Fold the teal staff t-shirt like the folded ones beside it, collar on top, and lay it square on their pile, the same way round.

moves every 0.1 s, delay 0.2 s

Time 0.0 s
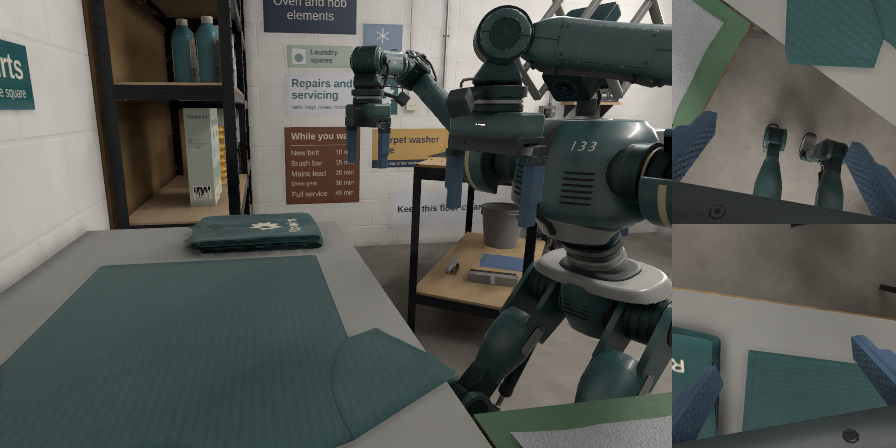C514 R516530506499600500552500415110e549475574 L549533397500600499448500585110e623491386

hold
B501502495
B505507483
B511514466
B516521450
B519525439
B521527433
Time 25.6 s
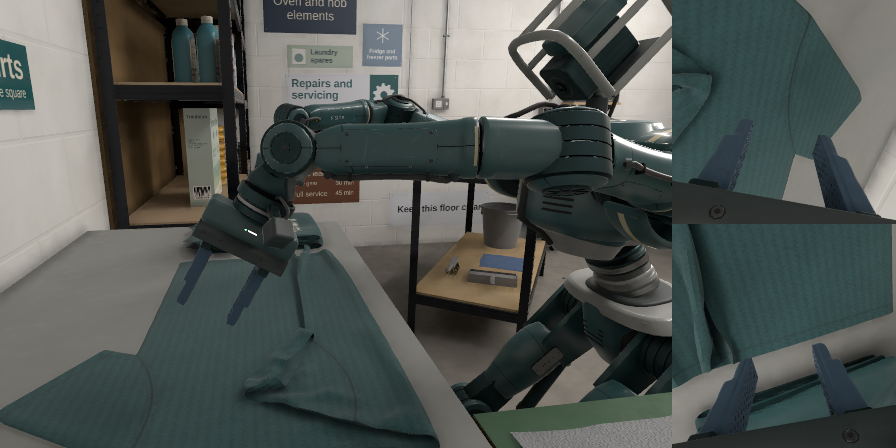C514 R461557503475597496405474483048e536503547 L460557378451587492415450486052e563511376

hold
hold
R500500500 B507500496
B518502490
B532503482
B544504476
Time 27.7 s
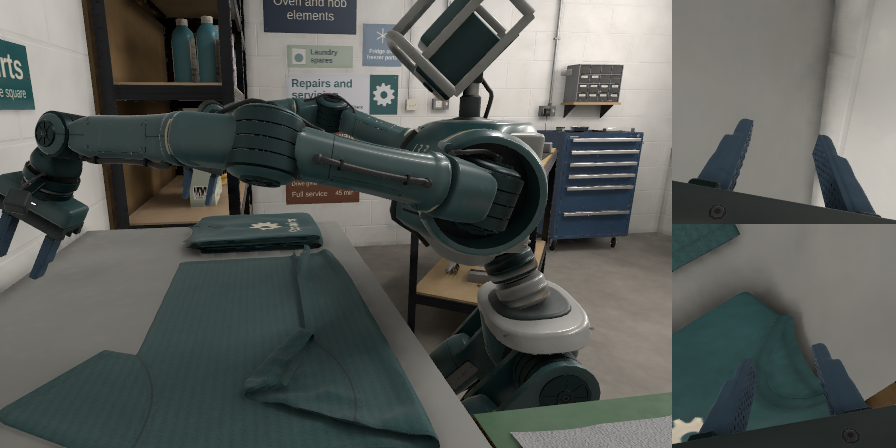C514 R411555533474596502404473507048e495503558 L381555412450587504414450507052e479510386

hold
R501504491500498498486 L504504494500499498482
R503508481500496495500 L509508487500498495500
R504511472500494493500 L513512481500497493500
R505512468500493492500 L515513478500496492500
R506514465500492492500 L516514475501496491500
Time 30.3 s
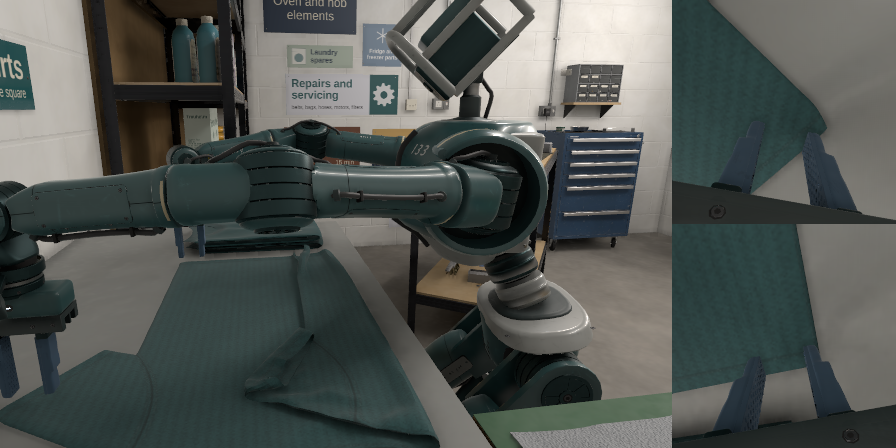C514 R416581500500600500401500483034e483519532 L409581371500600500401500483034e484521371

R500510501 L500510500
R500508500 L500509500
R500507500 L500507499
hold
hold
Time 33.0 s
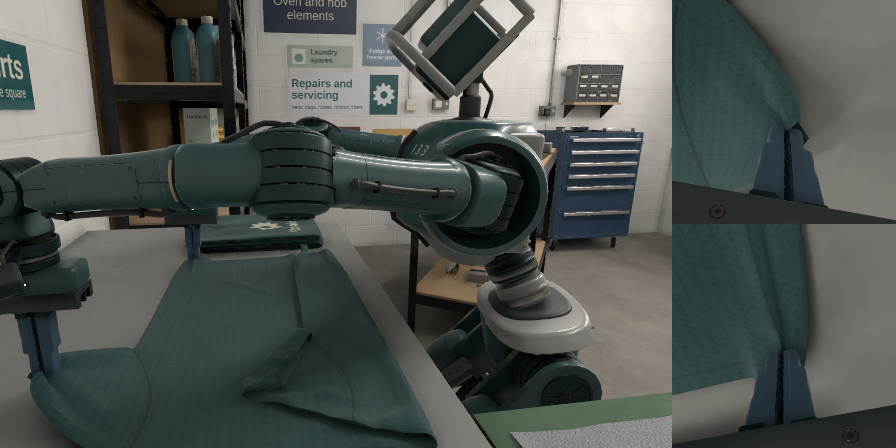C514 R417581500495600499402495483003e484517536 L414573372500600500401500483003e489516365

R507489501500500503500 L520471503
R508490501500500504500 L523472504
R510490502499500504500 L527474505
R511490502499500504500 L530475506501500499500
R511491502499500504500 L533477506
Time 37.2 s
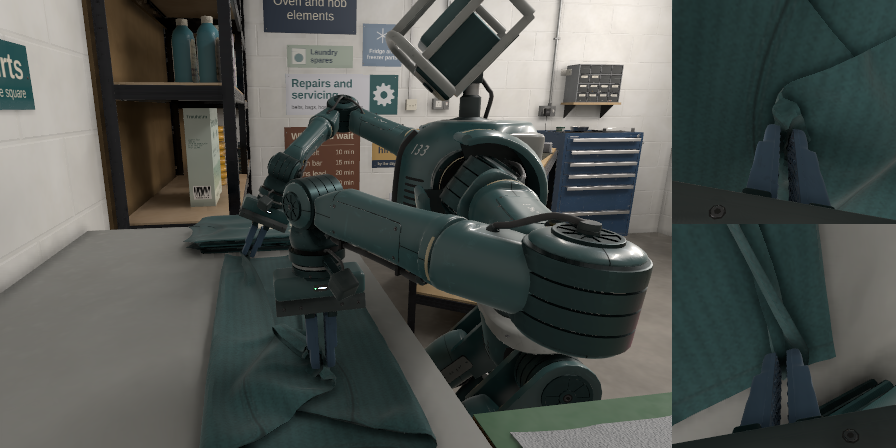C514 R447582506459591493411458484012e503503569 L495581386503600500402503483014e546533331

hold
hold
R502500500500500498500 L501500500500500499500
R506500501501500494500 L505500501501500497500
R508499502502500491500 L508500501501500496500
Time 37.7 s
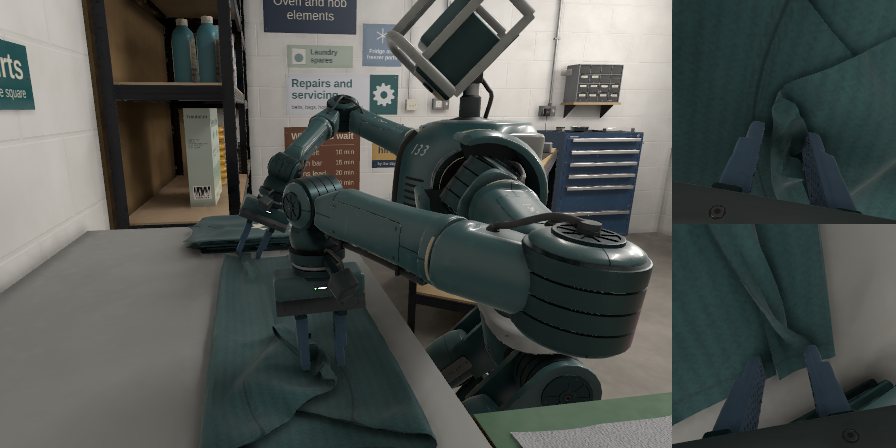C514 R447582506459591493410458484034e503503569 L495581386503600501402503483034e546533331

R509499502502500490500 L508500501501500495500
R508500501501500490500 L508500502501500495500
R508500501501500490500 L508500502501500495500
R511500502502500490500 L509500501500500495500
R514500502502500490500e498496495 L511499501501500493500
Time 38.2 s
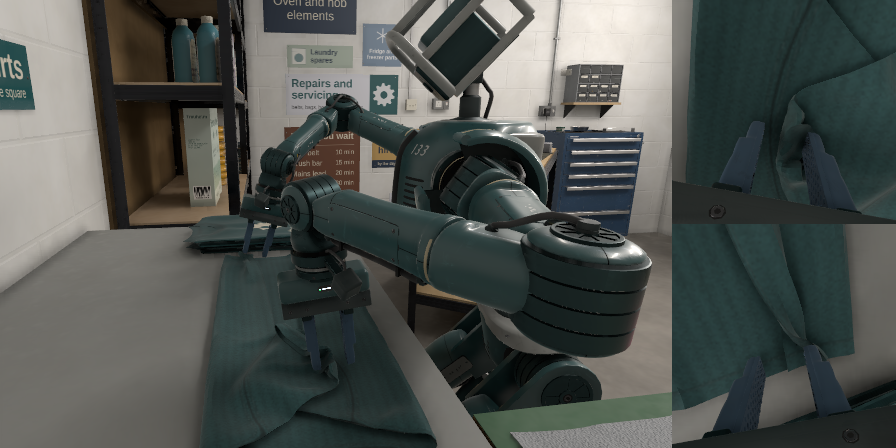C514 R451582506475597495405474483034e502503568 L499581386511599502402512483034e546533331

R515500503502500489500 L512499502501500492500
R515500503502500490500 L513499502501500492500
R514494500502500492500 L507492503501500495500
R509483496501500495500 L497481504500500500500
R505472492 L489469505500500504500
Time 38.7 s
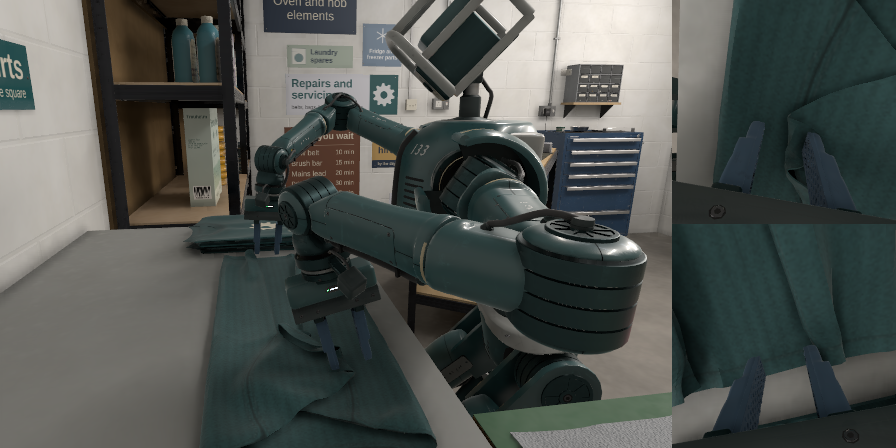C514 R459582508493600499402493483034e501502567 L505581387524597504404524483034e545532331

R504465490500501498500 L485460507499500506500
R505461488501501498500 L483455507499500506500
R505460488501500498500 L482454508499500507500
R505463488500500498500e504483490 L483458507499500507500
R504468491500500498500 L486464506499500505500e486478506
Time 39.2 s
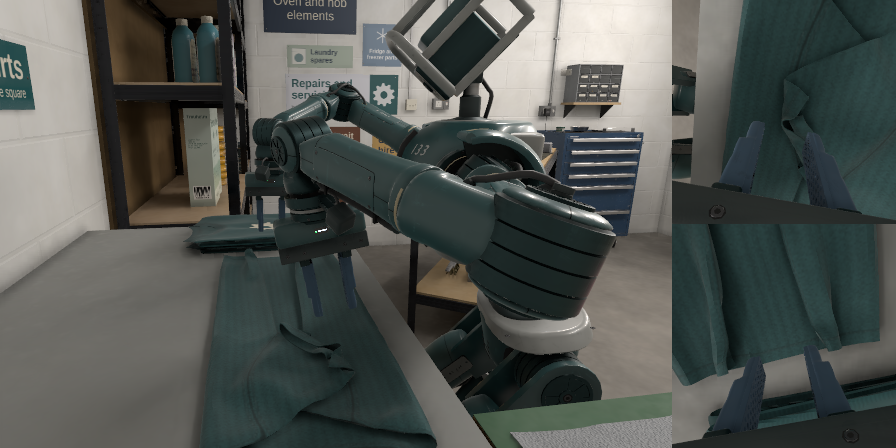C514 R462563502498600500401498483034e503494563 L497559391514599503403514483034e536524333

R503478493 L490475504500500503500e493482504
R501490497500500499500 L496488502e497492502
L499498500
hold
hold
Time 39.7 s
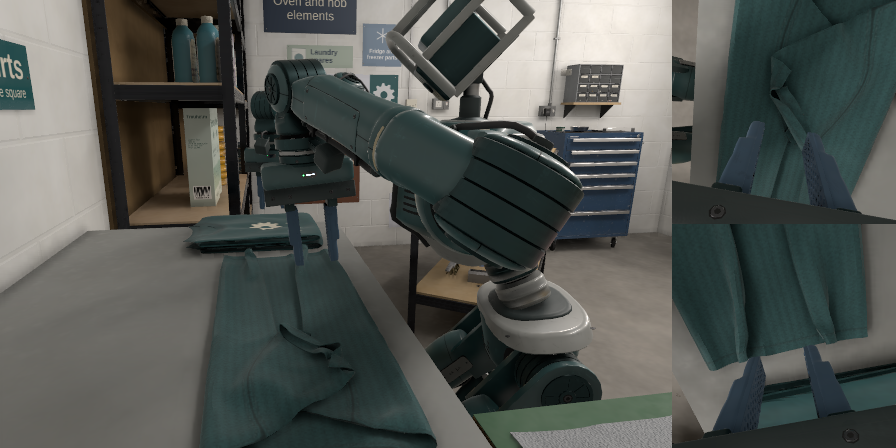C514 R464553499500600500401500483034e504490561 L494548393509600502402509483034e532517335

R498502500500503500514 L500501508499497501514
R496503500500507500500 L501502517499494501500
R494503501500509500500 L501503523499492500500
R494503500500510500500 L501503525500490500500
R494504500500511500500 L501503527500489500500
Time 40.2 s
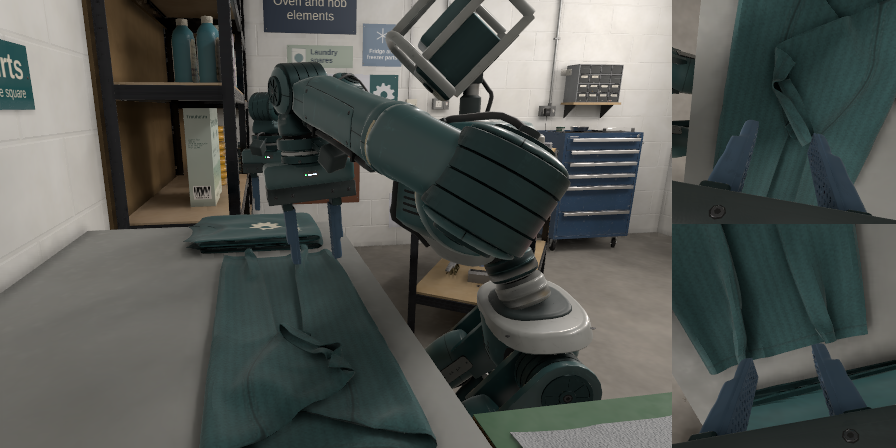C514 R462554499500600500401500490048e504490560 L494548397508600501403508477048e530515336

R493504500500512500500 L501504529500488500500
R492505500500513501500 L501504532500488500500e481477516
R492505500500513501500 L501504534499487501500
R492505500500514500500 L501504536499486501500
R491505500500515500500 L501505538500485501500
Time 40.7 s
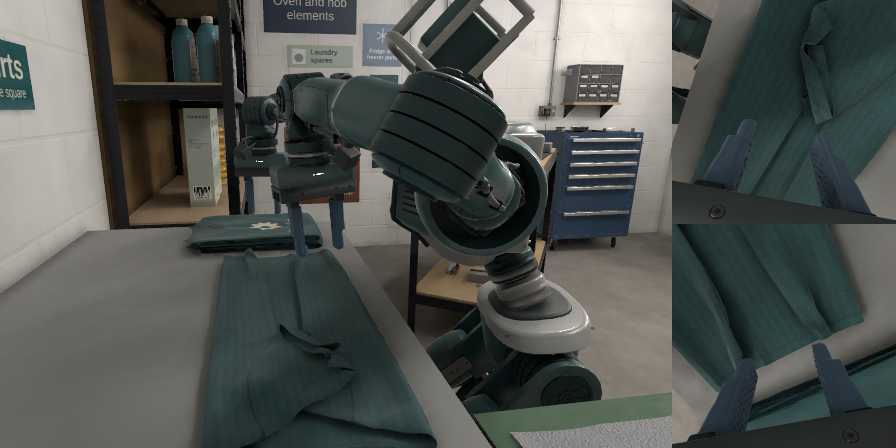C514 R459556499500600500401500511048e503490558 L494550413507600502410508457048e520505342

R491506500500516500500 L501505539500485501500
R490505500500517500500 L501504541500484500500e476475535
R490506501500517500500 L501504543500483500500e478475539
R490506500500517501500 L501505542500483501500e480477541
R490506500500517501500 L501505543499483501500e481479544
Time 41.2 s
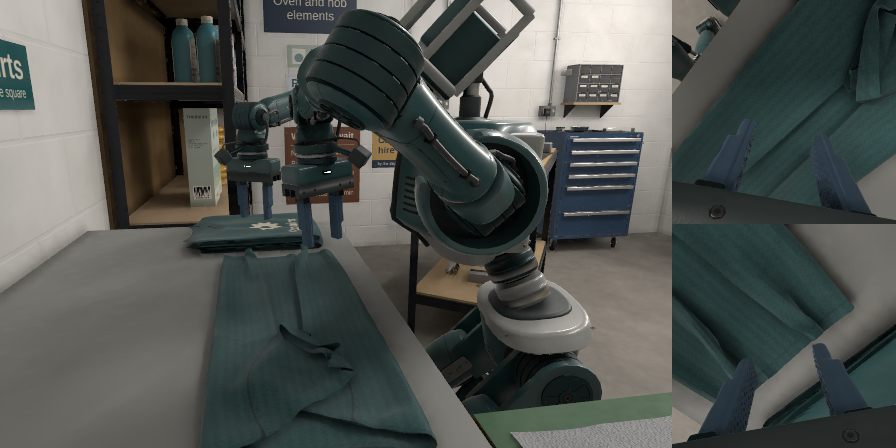C514 R454559499500600500408500540048e500491556 L494553434506600502426506433048e507492357

R490505500500517500500 L501505543499483501500e484481546
R490506500500517500500 L501505543500483501500e487484546
R490506500500517500500 L501505543500483501500e490486546
R490506500501517500500 L501505542500484500500e492489546
R490506500501517500500 L501505542500484500500
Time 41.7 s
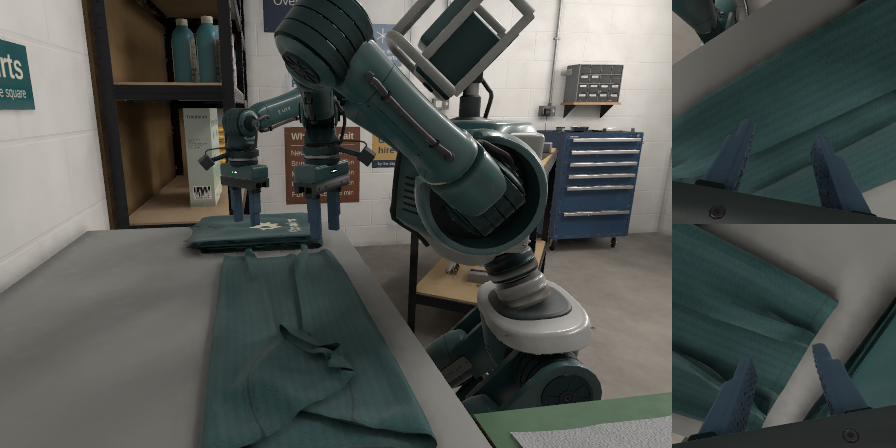C514 R448562499500600500426500567048e498491552 L495556457503600502450503413048e497481381

R490505500500516501500 L501504540500484501500
R491505500500515501500 L501505538499485501500
R492505500500515500500e498499492 L501504537499486501500
R492505500500514500500 L501504535500487500500
R492504500500513501500 L501503532500487500500
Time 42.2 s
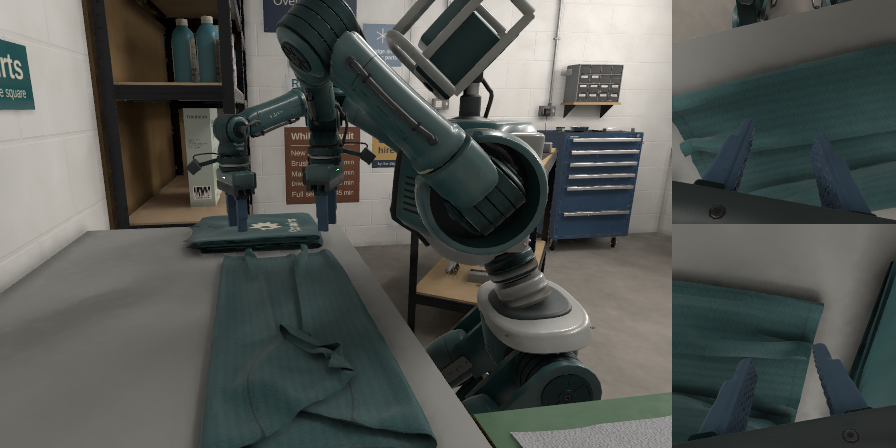C514 R443565499500600500452500588048e496492547 L495559481501600500480501402048e494476410

R493504500500512501500 L501504530500488501500
R494504500500511500500 L501504528500489501500
R494504500500510500500 L500503526500490500500
R494503500500509500500 L500502523500491500500
R495504500500508500500e497506500 L500504520500492501500
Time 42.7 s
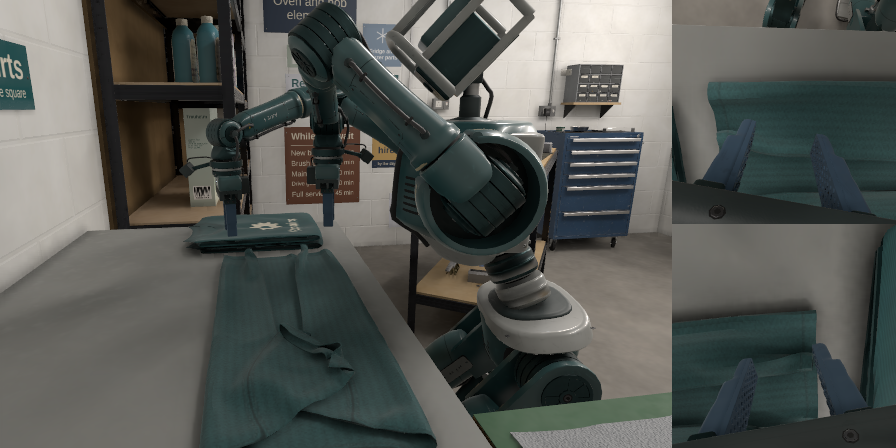C514 R439567499500600500470500596048e495493545 L496561496501600500500500400048e496477424

R498506500500505500500e496509502 L500510515500494501500
R499510500500503500500e496509503 L499517511500496500500
R500514500 L498524511500497500500
R500516500500502500500 L498527512500496500500
R500515500 L498525512500496500500
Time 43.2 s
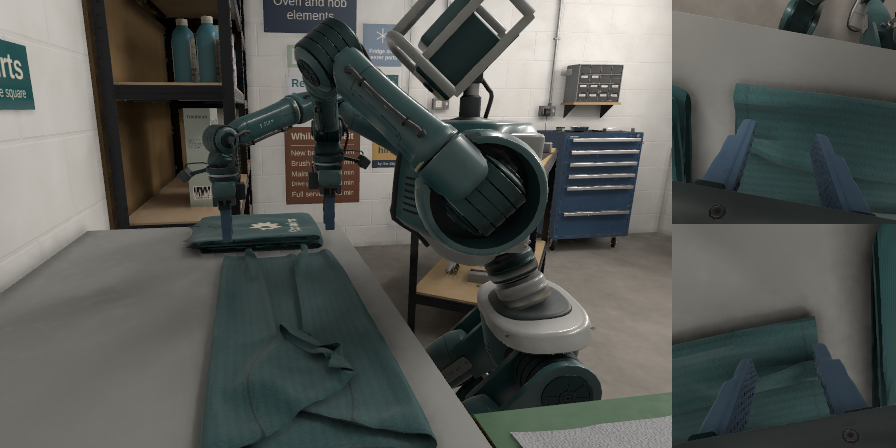C514 R437571499500600500481500598048e493496545 L495567504500600500512500401048e497480435

R500512499500501500500 L498520509500496500500
R501507500 L499512505e496510506
L500504502
hold
hold
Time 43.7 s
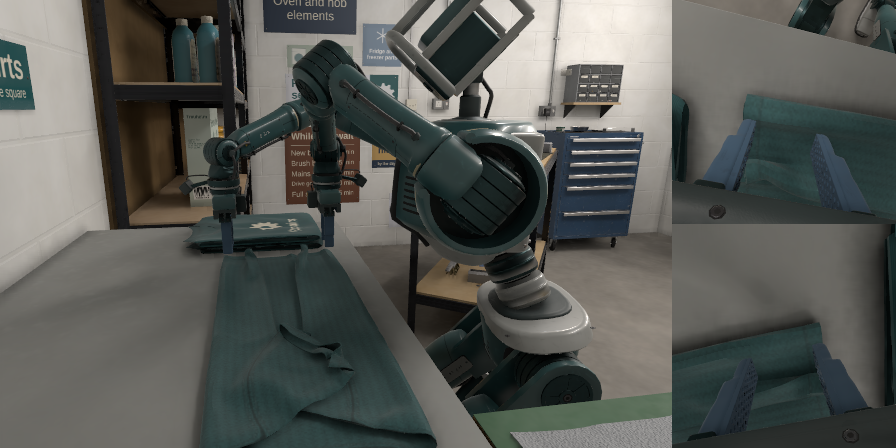C514 R438577499500600500483500599048e491499545 L494577509500600500517500402048e495487442

hold
R500503500 L500503500
R500506500 L500506500e495506499
R500509500 L500509500e493510499
R500510500 L500510500e493510500
R500511500 L500511501e494510501
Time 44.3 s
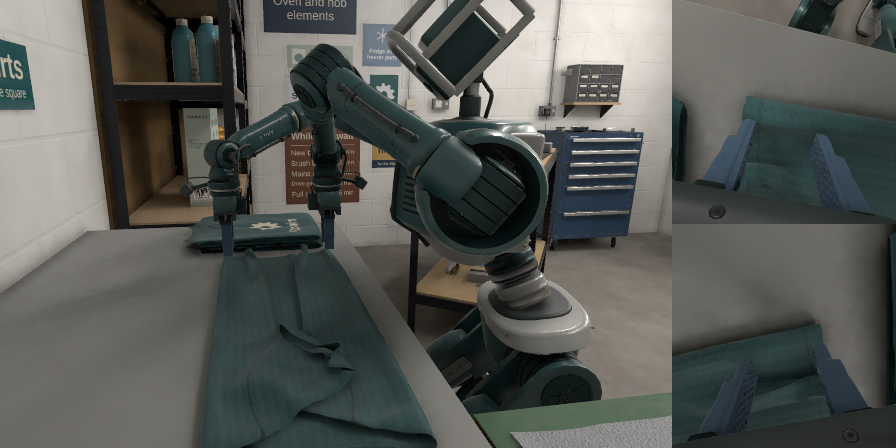C514 R438578499500600500483500599048e491500545 L494578509500600500517500401048e494488442

R500512500 L500512501e494511501
R500512500 L500512501e494511501
R501511500 L500511500e494510500
R501509500 L500509500e494510500
R500508500 L500508500e495509499
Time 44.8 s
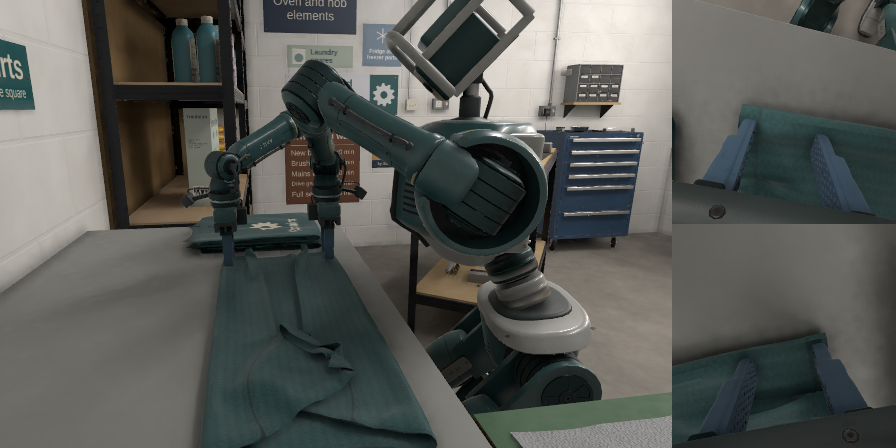C514 R438585499500600500483500599048e490503545 L494585509500600500517500401048e490495443

R500505500
hold
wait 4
R501504498500500500490 L500503498500500500460
R501504495500500500490 L500503495500500500490
R501504493500500500490 L501503493500500500490
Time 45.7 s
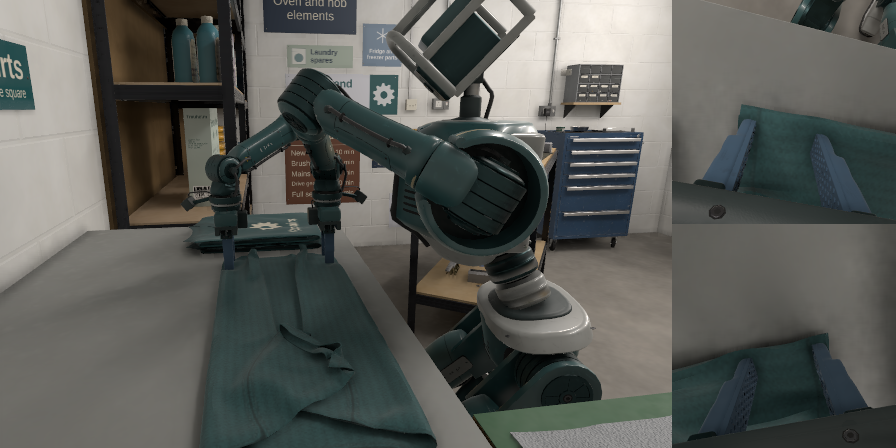C514 R438586499500600500483500599047e489504544 L494587509500600500517500401047e489497442

R501504494500500499490 L501503493500500499490
R502503493500500499490 L501503492499500499490
R502504494500500500490 L501503493499500500490
R501504496500500500490 L501503495499500500490
R501503499500500500490 L500503498500500500490
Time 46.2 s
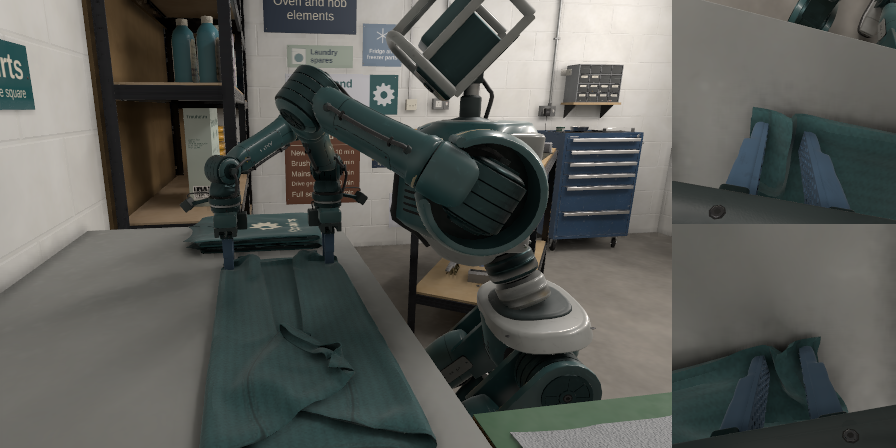C514 R438586496500600500483500599023e489504543 L495587506500600500517500402024e488496440

R500504500500500499491 L500503499500500499491
R500504500500500499495 L500503499499500500494
R500504500500500500495 L500503499499500500494
hold
hold
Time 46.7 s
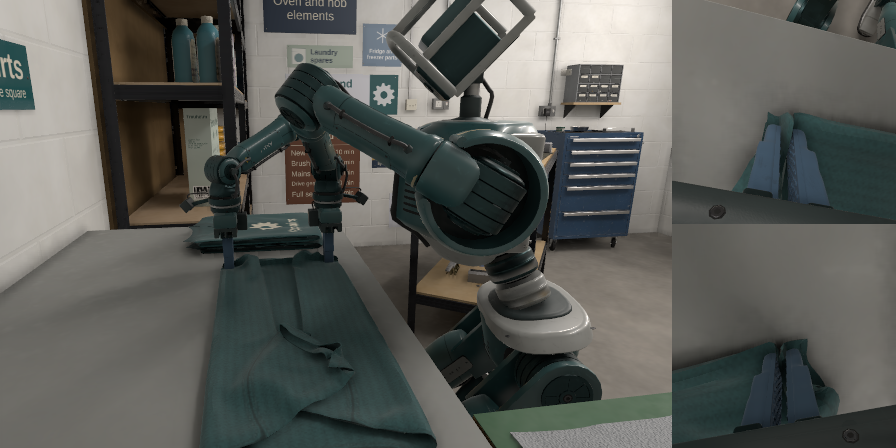C514 R438586495500600500483500599006e489504542 L495587506500600500518501402008e488496439

hold
R500494497 L501493495
R500484494 L502482491
R501476490 L503475489
R502472487 L503472487
R503472484 L503472484
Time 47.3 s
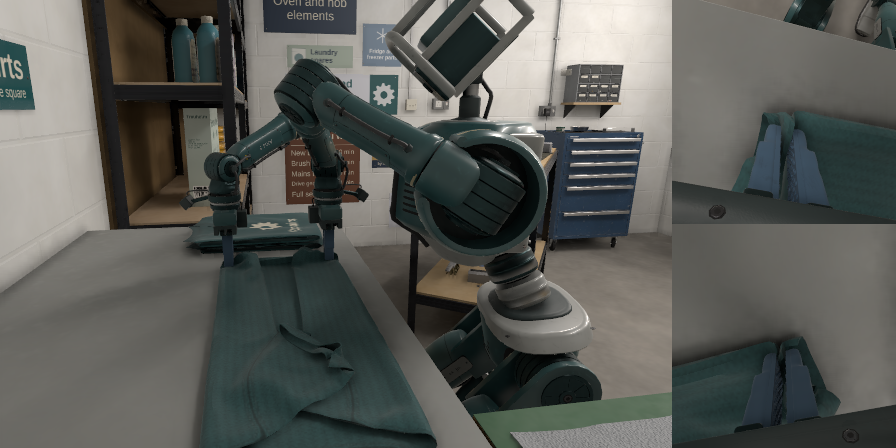C514 R438582493500600500483500599006e490501541 L495582503500600500518500402008e489491435

R503470481 L504470481
R504470478 L504470478
R504469476 L504469476
R505469475 L505469475
R505469474 L505469474
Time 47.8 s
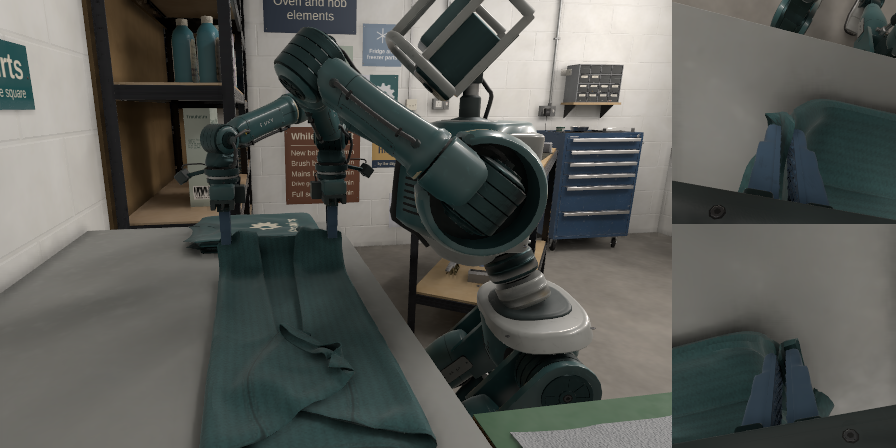C514 R440567485500600500483500599006e491495536 L497567495500600500518500402008e491484425

R506470472 L505469472
R505471472e504489475 L505471472
R505473473e504490475 L505473473
R505475474e504493476 L505475474
R504478476 L505478476
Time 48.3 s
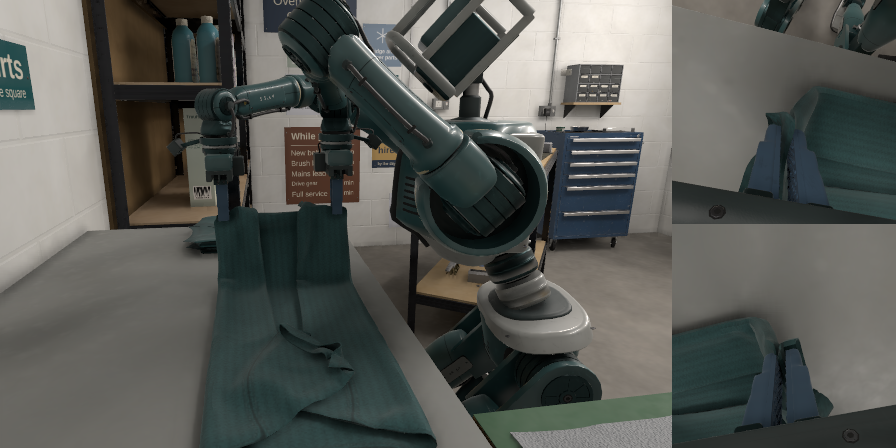C514 R443551471500600500483500599006e493490526 L500551481500600500518500402008e495476408

R504481478 L504480478
R504484481 L503483481
R503487484 L503487484
R501492491 L502493491
hold
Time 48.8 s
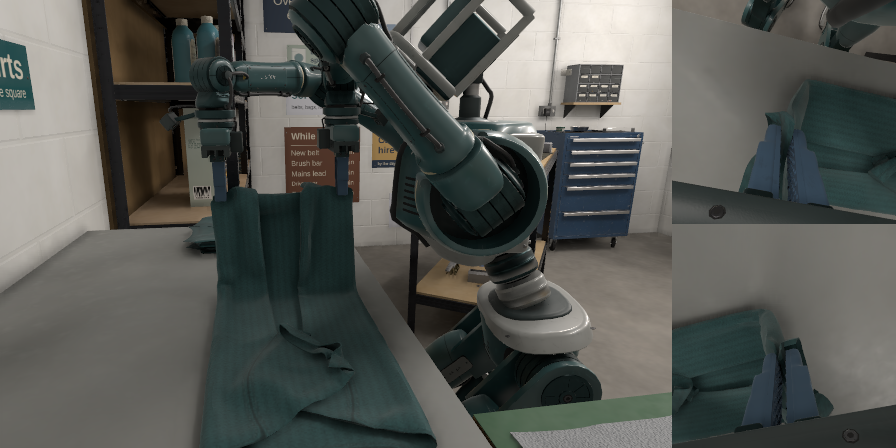C514 R446539457500600500483500598006e495487512 L503538467500600500518500402008e500473391

hold
hold
L500500500
hold
hold
hold
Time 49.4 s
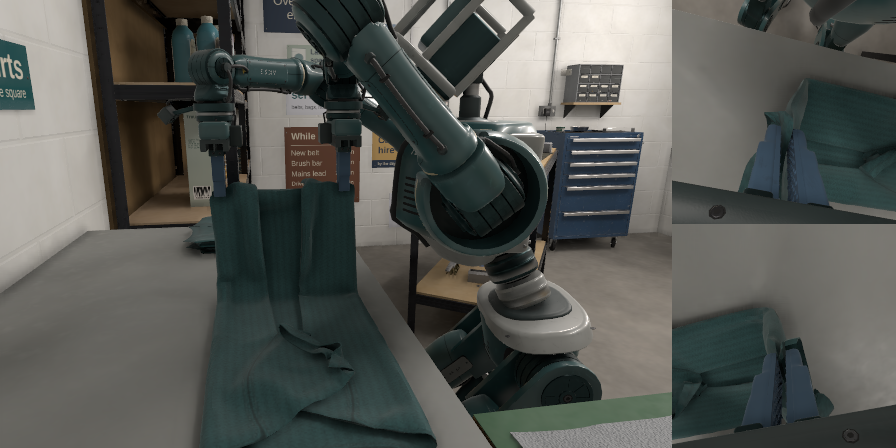C514 R446537456500600500483500598006e495487512 L503537466500600500518500402008e501473391

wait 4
R500500501 L500500501500501500500 B499500501
R500500503500501500500 L500500502 B499500503
R500500504 L500500502500501500500 B500500504
R499500506500502500500 L499500503500502500500 B500501506
R498500508 L499500505 B500501508
R499500509500502500500 L500499505500502500500 B499501509
R499500511500502500500 L500499506500502500500 B499501511
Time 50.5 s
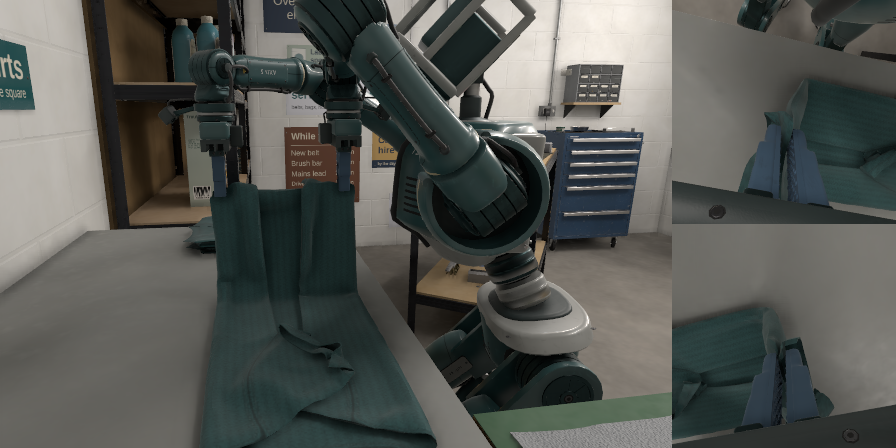C514 R446537456500600500483500599006e495487512 L503537466500600500517500401008e501473391

R499500512500503500500 L500500507500503500500 B499501513
R499500513501503500500 L499500508501503500500 B499501514
R498500515501503500500 L499500509501503500500 B499501515
R498500517500503500500 L500500510500504500500 B499501517
R498499518500504500500 L500500510500504500500 B499502519
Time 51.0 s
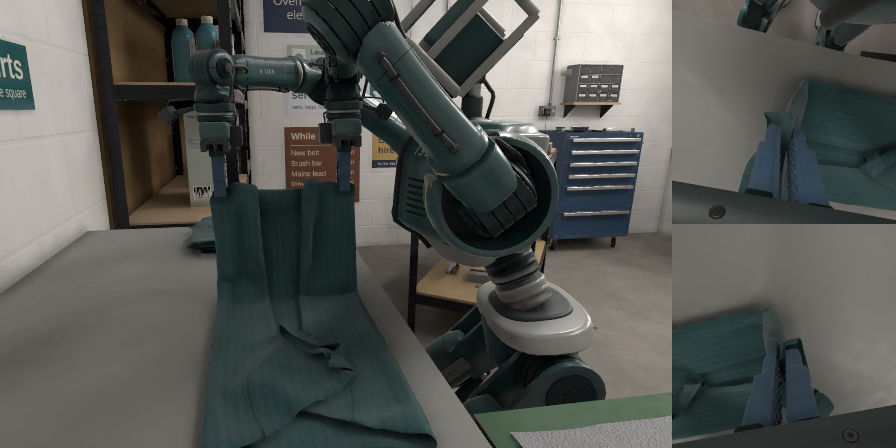C514 R446537456500600500483500599006e493486514 L503537466500600500517500401008e504474391

R499499518500504500500 L499500510500504500500 B499502519
R498500519500504500500 L499500511500504500500 B499502520
R498500521500505500500 L499500512500504500500 B499502521
R498500522500505500500 L499500512500505500500 B498502522
R498500521500504500500 L499500512500505500500 B498502523
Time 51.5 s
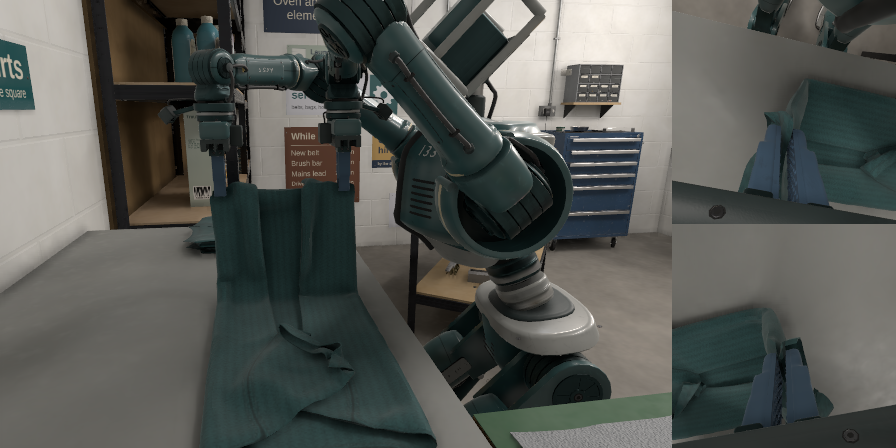C514 R446537456500600500483500599006e491484516 L503537466500600500517500401008e507474391

R498500522500505500500e504495517 L500500513500505500500 B498502524
R497499523500505500500e504494517 L499500514500505500500 B499502524
R498499523500505500500 L499499513500505500500 B499502524
R498500524500505500500 L499500513500505500500 B499502524
R498500524501505500500 L500500514501505500500 B498502525
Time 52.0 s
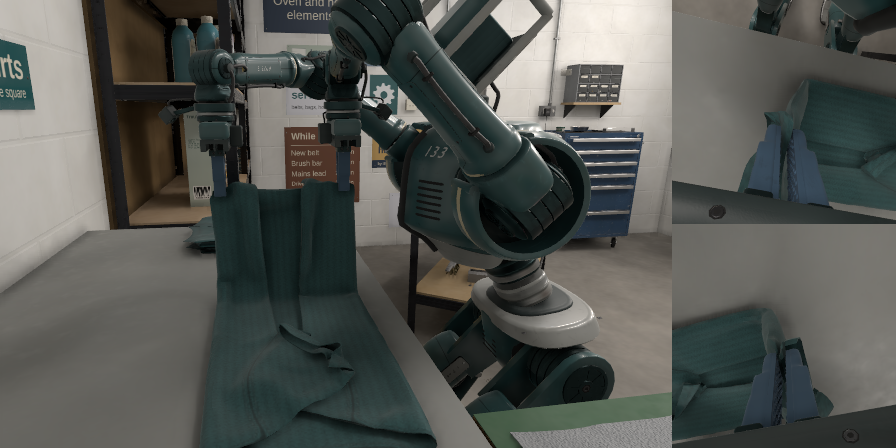C514 R446537456500600500483500599006e488482518 L503537466500600500517500401008e512474391

R498500524501505500500 L500500514501505501500 B498502525
R498500523500505500500 L499500513500505501500 B498502525
R497500523500505500500 L499500513500505500500 B499502525
R497500523500505500500 L499499513500505500500 B499502524
R498499523500505500500 L499500513500505500500 B498502523
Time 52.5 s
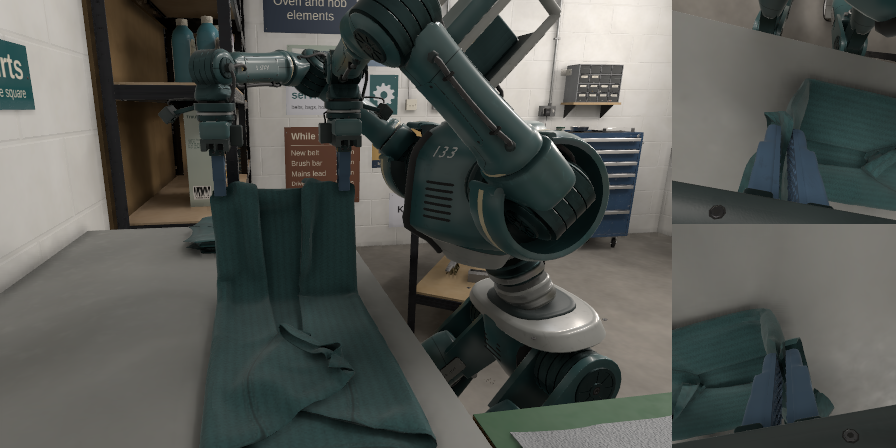C514 R446537456500600500483500599006e485481520 L503537466500600500517500401008e517475392

R498499522500505500500 L500500513500505500500 B498502522
R498500521501504500500 L500500512500504500500 B499502522
R498500519501504500500 L499500511500504500500 B499502521
R498500518500504500500e505498514 L499500510500504500500 B499502520
R499499518500504500500 L500500511500504500500 B499502519
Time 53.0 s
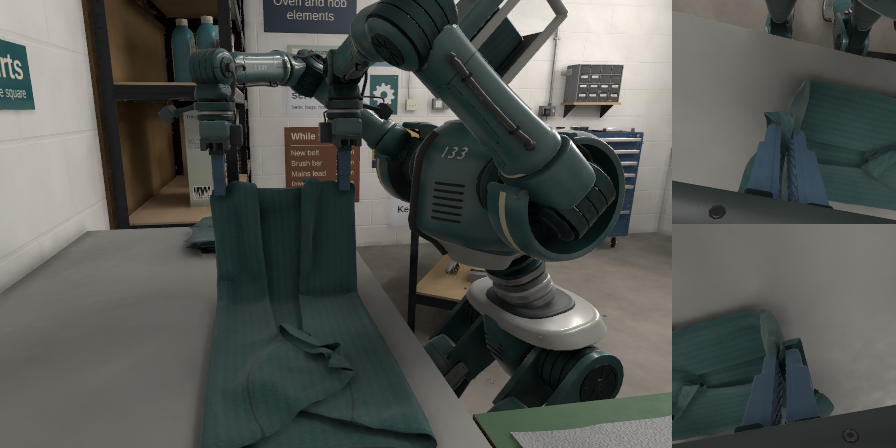C514 R446537457500600500483500599006e482481521 L503537466500600500517500401008e522476393

R499499517500504500500 L500499510500504500500 B499501518
R498500516500503500500 L499500509500504500500 B499501516
R498500515500503500500 L499500508500503500500 B499501515
R499500512500503500500 L500500507501502500500 B499501513
R499500510 L500500506501502500500 B499501511
